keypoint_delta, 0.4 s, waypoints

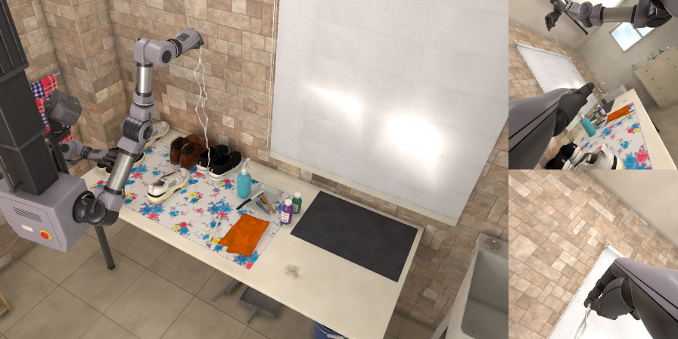R -205 654 1515, 38 67 64, 40 -74 54, 0, tips 10 48 122, 20 42 123, 5 45 63, -12 43 56, -28 40 51. L -678 1342 1587, 60 78 -20, -76 63 15, 28, tips 56 -104 74, 30 -140 101, 5 -153 102, -20 -145 97, -44 -122 86. Base. Camera 2333, 1 64 77, 100 -2 0

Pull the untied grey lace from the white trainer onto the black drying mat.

R500403500t506512495i499488494r500499501l500500500 L500403500503497500496503501t499500500i500497496m500500500r500500500l500499499 B500500500
